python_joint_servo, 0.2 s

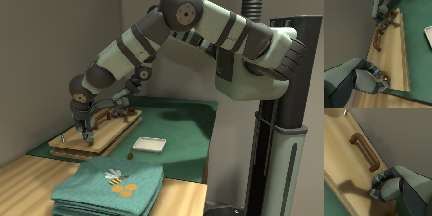R joints 120 15 47 114 60 22 19, 505 -130 58, 0 -1 -100, 96 -27 1, 10, tips 13 28 104, 20 51 105, 5 52 105, -8 34 55. L joints 118 12 12 74 -23 -31 -62, 592 110 73, 1 0 -100, -35 94 0, 19, tips 17 -25 105, 18 -58 106, 5 -55 105, -8 -34 54. Torso joints 682. Base. Camera 450 785 378, -12 -94 -31, -99 13 -1
right.servo_j([2.088, 0.264, 0.819, 1.988, 1.048, 0.385, 0.333])
right.gripper.move(0.010)
right.move_thumb(0.013, 0.028, 0.104)
right.move_index(0.020, 0.051, 0.105)
right.move_middle(0.005, 0.052, 0.105)
right.move_ring(-0.008, 0.034, 0.055)
left.servo_j([2.052, 0.201, 0.214, 1.300, -0.397, -0.544, -1.080])
left.gripper.move(0.019)
left.move_thumb(0.017, -0.025, 0.105)
left.move_index(0.018, -0.058, 0.106)
left.move_middle(0.005, -0.055, 0.105)
left.move_ring(-0.008, -0.034, 0.054)
torso.move(0.682)
base.move(0.000, 0.000, 0.000)

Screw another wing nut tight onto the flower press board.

right.servo_j([2.069, 0.259, 0.810, 1.979, 1.040, 0.390, 0.328])
right.gripper.move(0.026)
right.move_thumb(0.012, 0.019, 0.106)
right.move_index(0.021, 0.058, 0.107)
right.move_middle(0.005, 0.056, 0.107)
left.servo_j([2.225, 0.210, 0.218, 1.546, -0.255, -0.332, -0.914])
left.gripper.move(0.029)
left.move_thumb(0.013, -0.019, 0.104)
left.move_index(0.019, -0.060, 0.105)
left.move_middle(0.005, -0.060, 0.105)
left.move_ring(-0.008, -0.034, 0.055)
torso.move(0.681)
